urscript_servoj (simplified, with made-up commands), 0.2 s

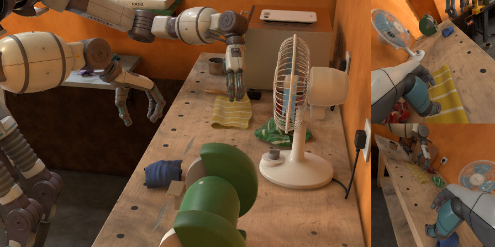R joints 95 79 -82 132 64 -46 26, 573 -249 993, 7 5 -100, 82 57 8, 50, tips 22 23 153, 30 93 155, 6 93 154. L joints 77 37 -47 83 83 -75 -43, 799 169 926, 1 0 -100, -30 96 0, 53, tips 21 -21 153, 30 -94 155, 6 -95 154. Torso joints 478. Base. Camera 956 -1598 1614, -16 89 -42, 98 18 1
right: servoj([1.6553, 1.3749, -1.4250, 2.2989, 1.1255, -0.8007, 0.4455])
right: rq_move(149)
right: set_thumb([0.022, 0.023, 0.153])
right: set_index([0.030, 0.093, 0.155])
right: set_middle([0.006, 0.093, 0.154])
left: servoj([1.3415, 0.6526, -0.8199, 1.4429, 1.4519, -1.3068, -0.7437])
left: rq_move(142)
left: set_thumb([0.021, -0.021, 0.153])
left: set_index([0.030, -0.094, 0.155])
left: set_middle([0.006, -0.095, 0.154])
set_torso([0.478])
set_base([0.000, 0.000, 0.0000])

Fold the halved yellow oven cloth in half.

right: servoj([1.6542, 1.3752, -1.4254, 2.3008, 1.1229, -0.8009, 0.4483])
right: set_index([0.030, 0.093, 0.154])
left: servoj([1.3572, 0.6255, -0.8264, 1.3935, 1.4858, -1.3430, -0.8446])
left: rq_move(143)
left: set_thumb([0.021, -0.022, 0.153])
left: set_middle([0.006, -0.094, 0.154])
set_base([0.000, 0.000, -0.0001])
